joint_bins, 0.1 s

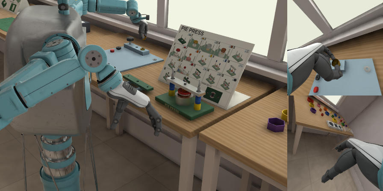R joints 114 128 -78 140 -95 81 -151, 270 -479 222, 0 0 -100, 96 -29 0, 96, tips 15 -12 123, 21 106 124, 4 106 125. L joints 112 87 -110 87 57 -64 76, 472 649 121, 10 -4 -99, -44 -90 -1, 11, tips 18 -28 107, 17 -65 108, 6 -44 64. Torso joints 283. Base. Camera 165 -1267 710, 14 89 -44, 99 -15 1

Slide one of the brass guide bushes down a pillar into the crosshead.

128 128 128 128 128 128 128 255 128 128 128 128 128 128 128 128 128 127 125 131 140 127 121 134 0 128 128 128 128 128 128 128 128 128 128 128 128 128
